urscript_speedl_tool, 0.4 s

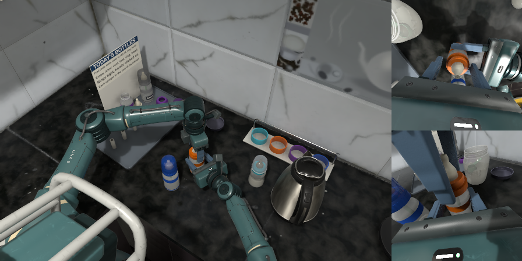R -20 929 650, -51 26 82, 85 0 52, 52. L -19 883 648, 1 100 0, 37 0 -93, 66. Base. Camera 998, -2 77 64, 100 2 0

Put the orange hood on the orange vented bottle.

speedl(in_tool([0.000, 0.000, 0.000, 0.00, 0.00, 0.00]), a=5) # right
rq_move(148) # right
speedl(in_tool([-0.002, 0.001, -0.027, 0.00, 0.00, 0.00]), a=5) # left
rq_move(102) # left
set_base([0.000, 0.000, 0.000])
